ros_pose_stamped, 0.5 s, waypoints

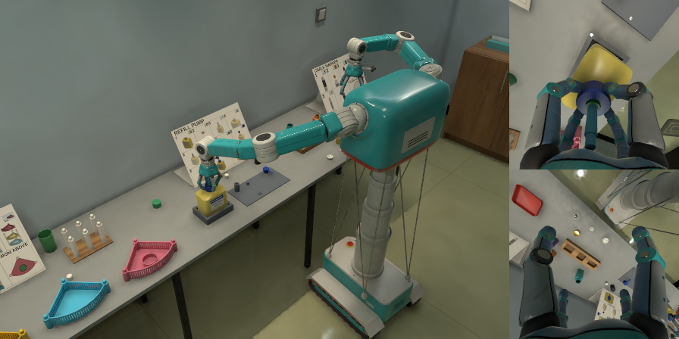R 360 -133 382, 0 1 -100, 0 100 1, 126, tips 0 -73 123, 72 0 123, 0 72 123, -72 0 123. L 400 690 156, 1 0 -100, -16 -99 -1, 41, tips 0 27 122, 28 0 122, 0 -27 122, -26 0 122. Base. Camera -981 1430 1396, 65 -47 -60, -60 -80 -3
right_pose: {position: {x: 0.3602, y: -0.1329, z: 0.3823}, orientation: {x: 0.000, y: -1.000, z: -0.005, w: 0.001}}
right_gripper: {position: 0.1261}
right_thumb: {thumb_x: 0.0000, thumb_y: -0.0726, thumb_z: 0.1232}
right_index: {index_x: 0.0724, index_y: 0.0000, index_z: 0.1233}
right_middle: {middle_x: 0.0000, middle_y: 0.0724, middle_z: 0.1233}
right_ring: {ring_x: -0.0724, ring_y: 0.0000, ring_z: 0.1233}
left_pose: {position: {x: 0.4000, y: 0.6900, z: 0.1557}, orientation: {x: -0.997, y: 0.080, z: -0.006, w: 0.002}}
left_gripper: {position: 0.0410}
left_thumb: {thumb_x: 0.0000, thumb_y: 0.0272, thumb_z: 0.1223}
left_index: {index_x: 0.0283, index_y: 0.0000, index_z: 0.1224}
left_middle: {middle_x: 0.0000, middle_y: -0.0272, middle_z: 0.1224}
left_ring: {ring_x: -0.0262, ring_y: 0.0000, ring_z: 0.1224}
base: {forward: 0.0000, left: 0.0000, turn_left: 0.000}

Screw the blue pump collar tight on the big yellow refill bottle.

right_pose: {position: {x: 0.3598, y: -0.1331, z: 0.3819}, orientation: {x: 0.000, y: -1.000, z: 0.000, w: 0.000}}
right_thumb: {thumb_x: 0.0000, thumb_y: -0.0725, thumb_z: 0.1232}
right_middle: {middle_x: 0.0000, middle_y: 0.0723, middle_z: 0.1233}
right_ring: {ring_x: -0.0723, ring_y: 0.0000, ring_z: 0.1233}
left_pose: {position: {x: 0.4004, y: 0.6900, z: 0.1561}, orientation: {x: -0.980, y: 0.198, z: -0.005, w: 0.005}}
left_gripper: {position: 0.0265}
left_thumb: {thumb_x: 0.0000, thumb_y: 0.0144, thumb_z: 0.1173}
left_index: {index_x: 0.0093, index_y: 0.0010, index_z: 0.1154}
left_middle: {middle_x: 0.0010, middle_y: -0.0092, middle_z: 0.1154}
left_ring: {ring_x: -0.0082, ring_y: 0.0010, ring_z: 0.1154}
base: {forward: -0.0001, left: 0.0000, turn_left: 0.001}
